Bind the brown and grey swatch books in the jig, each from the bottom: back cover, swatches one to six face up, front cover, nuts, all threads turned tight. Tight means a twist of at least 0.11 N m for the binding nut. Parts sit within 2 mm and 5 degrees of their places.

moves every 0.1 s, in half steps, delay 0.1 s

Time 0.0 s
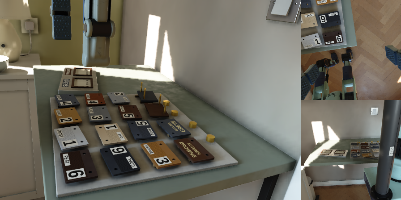C522 R479515326500600500551500414138e395418330

hold
R500504500
R500516500e500516500
R500534500e500534500
R500546500e500544500
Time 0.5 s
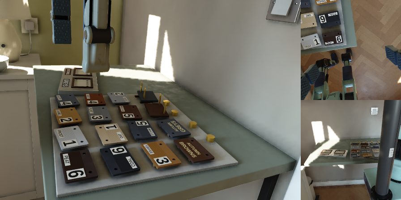C522 R479517326500600500551500414138e395419330

R500552500e503544500
R500548500e502542499
R500542500e500540500
R500538500e498540501
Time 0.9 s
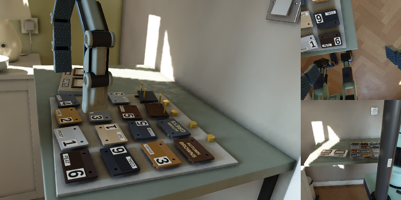C522 R480528326500600500551500414138e395429330

R500540500e500540500
R500538500e500540500
R500538500e498540501
R500528500e496540501
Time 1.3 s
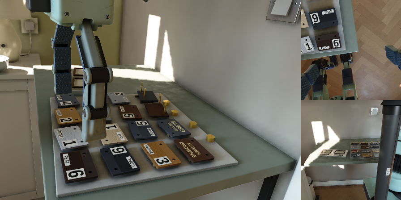C522 R479537326500600500551500414138e395438330

R500512500e497524500
hold
hold
hold
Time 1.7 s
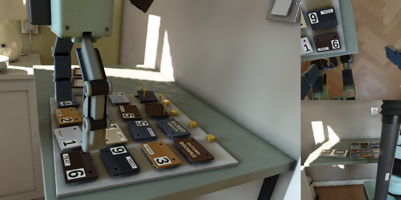C522 R480539326500600500551500414138e394443330

hold
hold
B507502500
B520505500
B535509500
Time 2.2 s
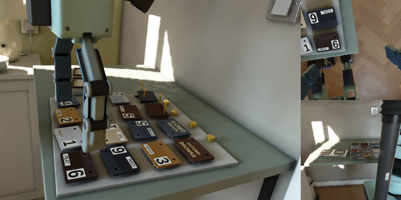C522 R481539327500600500551500414138e397443333

B545511500
B550512500
B547512500
B538510499
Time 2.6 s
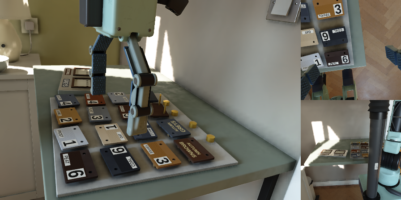C522 R493539340500600500551500414138e408443343

B524506499
hold
hold
hold
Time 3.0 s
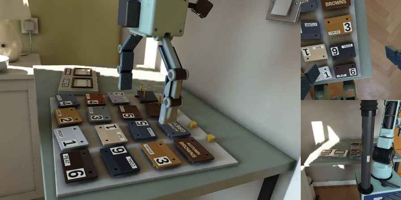C522 R502540348500600500550500414138e417443352

hold
hold
hold
R504504517500502500460
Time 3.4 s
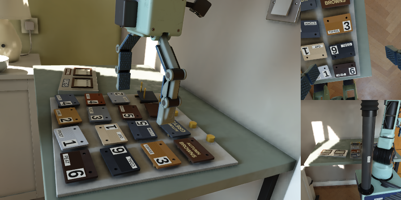C522 R501539347500600500551500414138e417443351

R510510539500504500460
R513518565500508500460
R517522582500512500460
R519524594500512500460
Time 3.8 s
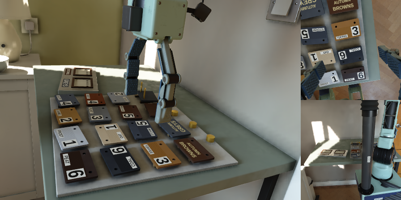C522 R504542358500600500546500411109e419444353

R522524594500512500500
R522522597500512500500
R522518597502514499500
R522516597502514499500
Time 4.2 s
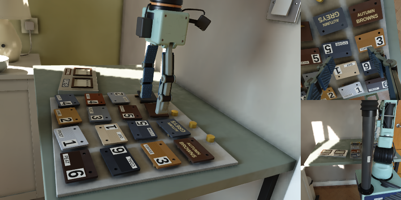C522 R509548382500600500536500407076e429448360

R522514597502512499500
R522512597502512499500
R520512598502514499500
R521514595500512500500
